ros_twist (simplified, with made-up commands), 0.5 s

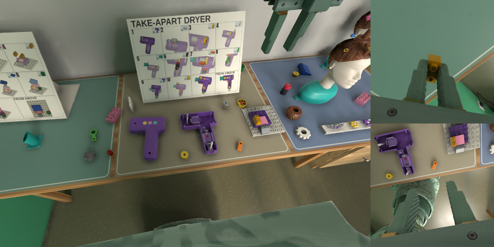R 437 -243 351, 0 0 -100, 2 -100 0, 39. L 416 652 82, 0 1 -100, -85 -52 -1, 15. Base. Head -9 57. Camera 156 -11 546, 53 -8 -84, -15 -99 0

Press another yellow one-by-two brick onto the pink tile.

right_twist: {linear: {x: 0.000, y: 0.001, z: 0.000}, angular: {x: 0.00, y: 0.00, z: 0.00}}
right_gripper: {position: 0.039}
left_twist: {linear: {x: 0.000, y: 0.000, z: 0.019}, angular: {x: -0.01, y: 0.00, z: 0.00}}
left_gripper: {position: 0.000}
cmd_vel: {linear: {x: 0.000, y: -0.001}, angular: {z: 0.000}}
head: {pan: 0.00, tilt: 0.00}
